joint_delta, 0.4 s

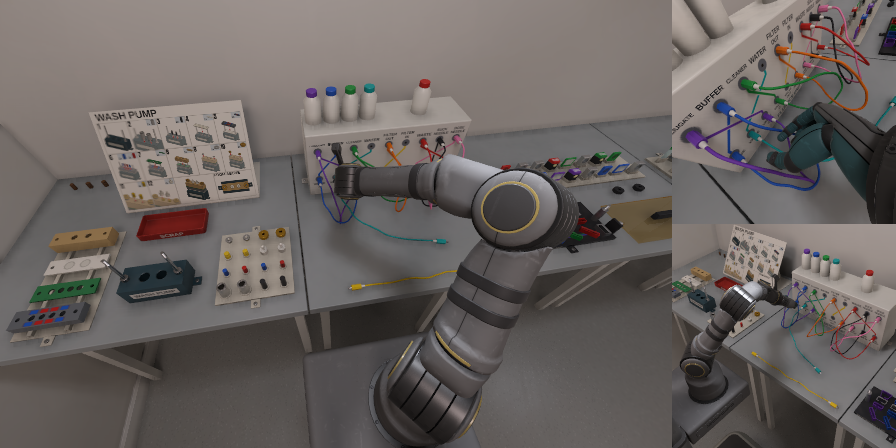R joints 50 36 68 114 84 -42 -4, 584 29 149, 67 43 -60, 24 -90 -37, 11, tips 12 23 104, 13 56 105, 5 37 62. Torso joints 568. Base. Head -10 51. Camera 15 145 675, 62 -11 -78, -17 -98 0

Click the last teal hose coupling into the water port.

R776375664628565691297501t500499500i499500500m500499499
